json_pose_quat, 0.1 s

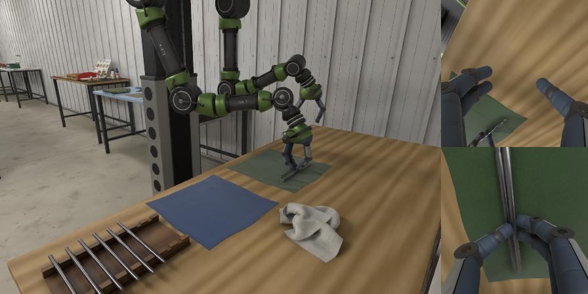R 558 17 885, 0 0 -100, -100 0 0, 3, tips 0 -10 145, 12 10 146, -12 10 146. L 450 298 983, 0 0 -100, 82 57 0, 60, tips 0 39 146, 12 -38 147, -12 -38 147. Base. Camera 980 -808 1279, -65 68 -34, 73 69 -1
{"right": {"position": [0.558, 0.017, 0.885], "rotation": [0.000, 0.708, -0.706, -0.001], "gripper": 0.003, "thumb": [0.000, -0.010, 0.145], "index": [0.012, 0.010, 0.146], "middle": [-0.012, 0.010, 0.146]}, "left": {"position": [0.450, 0.298, 0.983], "rotation": [0.002, 0.462, 0.887, 0.001], "gripper": 0.060, "thumb": [0.000, 0.039, 0.146], "index": [0.012, -0.038, 0.147], "middle": [-0.012, -0.038, 0.147]}, "base": [0.000, 0.000, 0.000]}

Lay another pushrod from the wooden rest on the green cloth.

{"right": {"gripper": 0.000, "thumb": [0.000, -0.001, 0.142], "index": [0.012, 0.001, 0.142], "middle": [-0.012, 0.001, 0.142]}}
